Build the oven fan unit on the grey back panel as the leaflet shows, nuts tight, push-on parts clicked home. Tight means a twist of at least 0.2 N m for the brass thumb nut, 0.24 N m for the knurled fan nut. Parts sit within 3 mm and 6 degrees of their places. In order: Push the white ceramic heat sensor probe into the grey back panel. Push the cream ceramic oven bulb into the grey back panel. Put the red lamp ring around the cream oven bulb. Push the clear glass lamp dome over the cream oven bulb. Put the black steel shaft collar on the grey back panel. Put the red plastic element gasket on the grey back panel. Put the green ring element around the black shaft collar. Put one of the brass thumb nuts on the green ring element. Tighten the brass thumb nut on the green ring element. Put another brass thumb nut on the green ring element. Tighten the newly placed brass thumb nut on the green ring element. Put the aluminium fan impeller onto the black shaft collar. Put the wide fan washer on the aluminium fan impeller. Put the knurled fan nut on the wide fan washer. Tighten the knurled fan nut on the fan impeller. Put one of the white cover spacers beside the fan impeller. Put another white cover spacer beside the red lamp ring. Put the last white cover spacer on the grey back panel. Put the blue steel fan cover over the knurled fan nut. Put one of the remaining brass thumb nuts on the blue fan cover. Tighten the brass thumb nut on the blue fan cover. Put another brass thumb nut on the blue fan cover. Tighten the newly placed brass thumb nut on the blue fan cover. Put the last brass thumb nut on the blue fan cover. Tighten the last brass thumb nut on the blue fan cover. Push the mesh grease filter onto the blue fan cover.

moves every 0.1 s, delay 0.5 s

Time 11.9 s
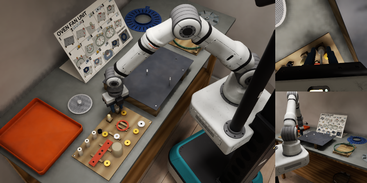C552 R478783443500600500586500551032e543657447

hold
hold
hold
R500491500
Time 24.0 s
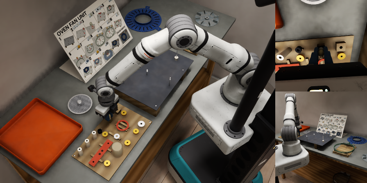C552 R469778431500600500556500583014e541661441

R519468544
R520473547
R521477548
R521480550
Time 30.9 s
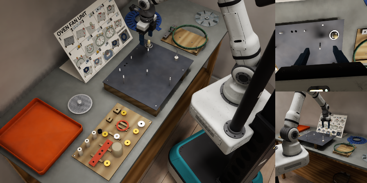C552 R511746516500600501556499583070e578636478

R486512445
R486514446
R486515446
R486517447
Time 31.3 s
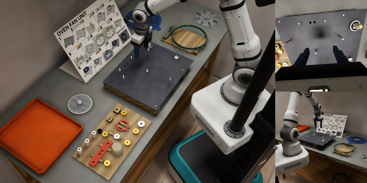C552 R505748494500600501556499583070e576634469

R486518447
R486520447
R485521447
R486523448
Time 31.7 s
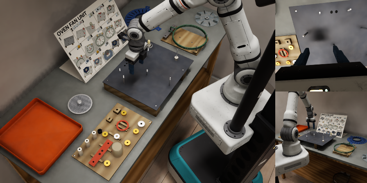C552 R500753475500600501556499583070e571636461

R487524449
R487526451
R487527452
R489527458
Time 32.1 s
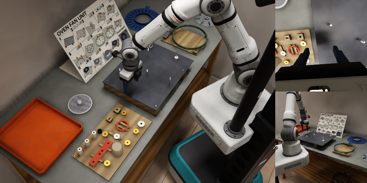C552 R493762451500600501556499583070e563640453

R491526464
R494522475
R496516484
R497508493
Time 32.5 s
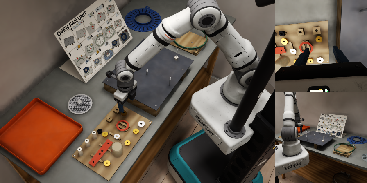C552 R488771434501600501556499583070e554647443

R499503497
hold
hold
hold
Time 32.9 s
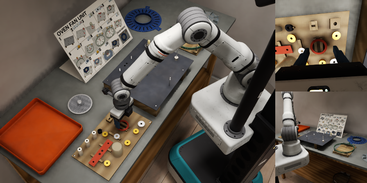C552 R485780423500600501556499583070e548654437

R500504500500500500494
R500509500
R500512500
R500510500
R501506500
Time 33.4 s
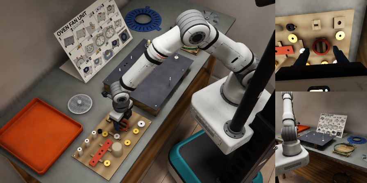C552 R485781422500600500556500583070e547655436

hold
hold
R500500500500500500481
hold
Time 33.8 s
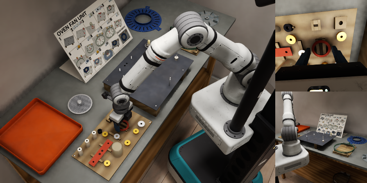C552 R485785422500600500556500583064e545657436

hold
hold
hold
hold
R500490501
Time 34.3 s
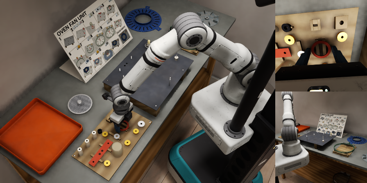C552 R485786422500600500556500583059e545657436

R501479505
R504467515
R508463527
R510463539
R512467546
R513472550
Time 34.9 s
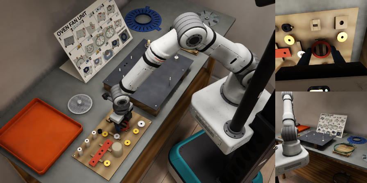C552 R485783422500600500556500583057e547655436

R514475552
R515478554
R514480555
R514483555
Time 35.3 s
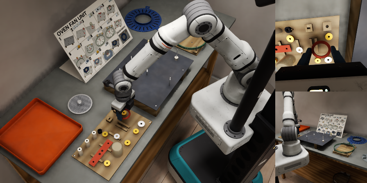C552 R488769434500600500556500583057e556645445

R515485556
R515487556
R514488557
R515490557
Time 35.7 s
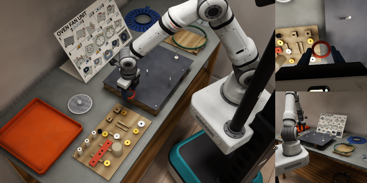C552 R495759457500600500556500583057e565639455

R515491557
R515493557
R515495557
R515498558
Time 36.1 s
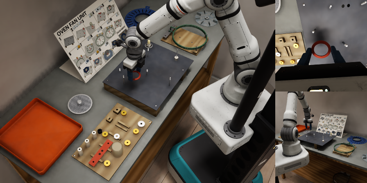C552 R501754477500600500556500583057e572636463

R515500558
R514504557
R514508556
R513512550
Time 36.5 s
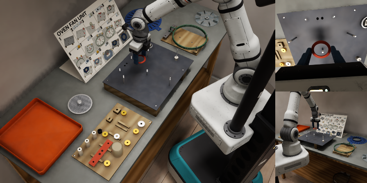C552 R507750500500600500556500583057e576635472

R512515543
R508516530
R505514519
R502508509
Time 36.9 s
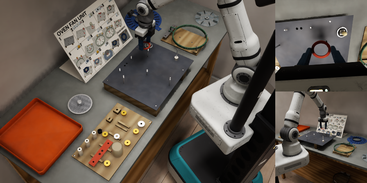C552 R514751522500600500556500583057e576638482

hold
hold
hold
hold
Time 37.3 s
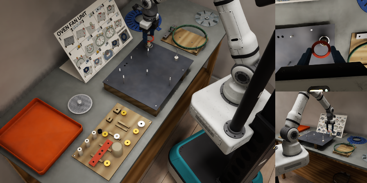C552 R518757538500600500556500583057e575642490

R500506499
R500513499
R500521500
R500523500
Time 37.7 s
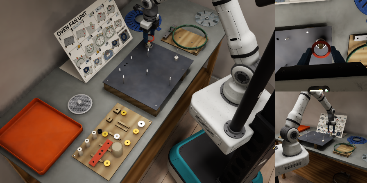C552 R518758539500600500556500583057e574643491

R501520500
R500515500
R500510500
R500506500
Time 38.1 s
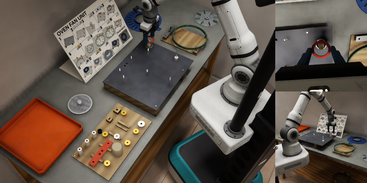C552 R518763539500600500556500583057e573644492

R500504500
R500504500
R500506500
R500506500
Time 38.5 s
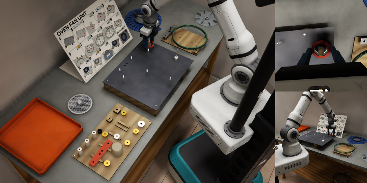C552 R518770539500600500556500583057e570647495

R500506500
R500504500
hold
hold
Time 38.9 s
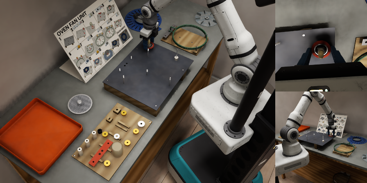C552 R518771539500600500556500583057e569648495

hold
R500500500500500500511
hold
hold
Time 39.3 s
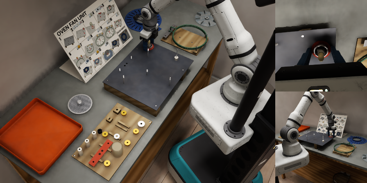C552 R518773539500600500556500583057e569649496

hold
hold
hold
R500489499
R500475497500500500494
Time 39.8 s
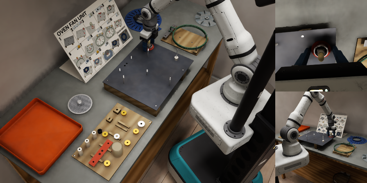C552 R518773539500600500556500583068e568649496

R498459491
R497451484
R494450473
R492455463
R489464454
R488473449
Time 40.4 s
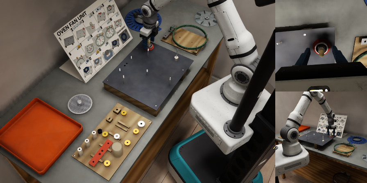C552 R518765538500600500556500583062e572645492

R487482445
R486489442
R486495441
R486499441
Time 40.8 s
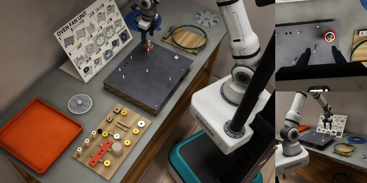C552 R514745522500600501556499583062e578636480

R487503441
R486505441499500500500
R486508441
R486510442
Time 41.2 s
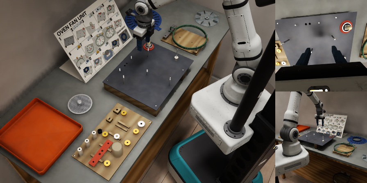C552 R509741502500600501556499583062e580632469

R487512442
R486513442
R486514443
R486516443
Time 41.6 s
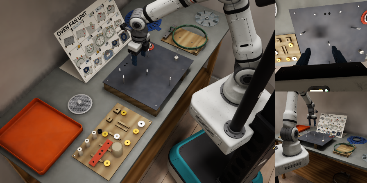C552 R502743476500600501556499583062e578632461

R487516443
R487517443
R487518444
R486518444
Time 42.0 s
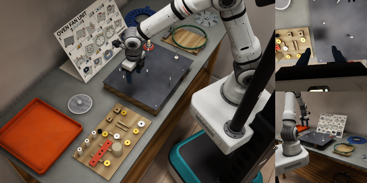C552 R497748456501600501556499583062e572635453

R486518444
R486519444
R487520444
R487520445
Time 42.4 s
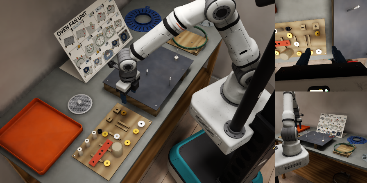C552 R491755433501600501556499583062e564640444

R488518449
R489515455
R492511466
R494507476
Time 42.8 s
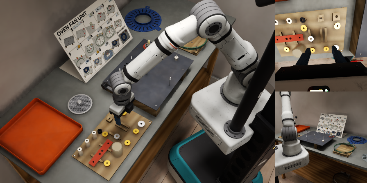C552 R485764408501600501556499583062e556647433

R497503488
hold
hold
hold
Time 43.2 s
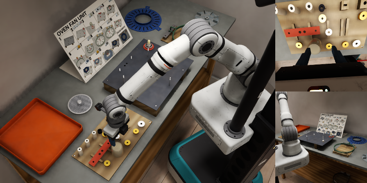C552 R481769392501600501556499583062e550656423

hold
R500507500
R500514500
R500523500
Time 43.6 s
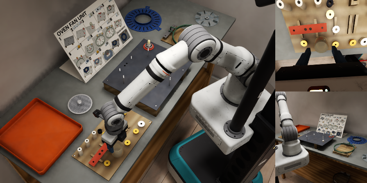C552 R480770389500600500556500583062e549658421

R500526500
R500523500
R500517500
R500508500
hold
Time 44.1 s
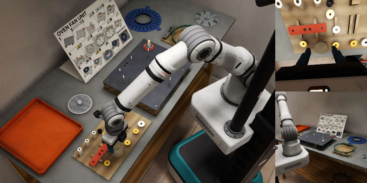C552 R480773389500600500556500583062e548660420

hold
R500500500500500500475
hold
hold
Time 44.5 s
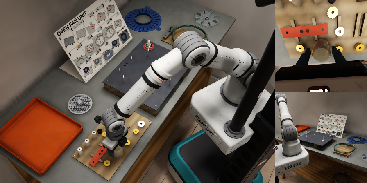C552 R480782389500600500556500583062e545664419

hold
hold
hold
hold
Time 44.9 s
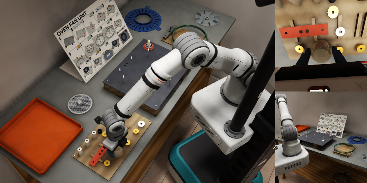C552 R480782389500600500556500583056e545664419

hold
R501492504
R503485511
R506480527
R510481542
R512481552
R513481555
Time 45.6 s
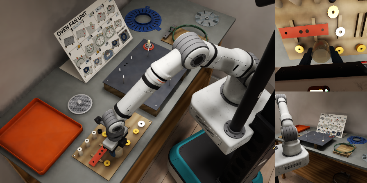C552 R480782390500600500556500583049e545663419

R513482556
R514482556
R514482557
R513482557
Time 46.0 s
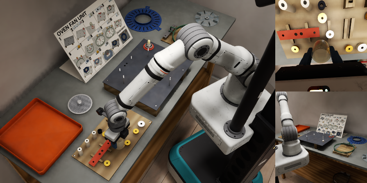C552 R483775401500600500556500583049e550654428

R513483557
R513484556
R513484557
R513484557
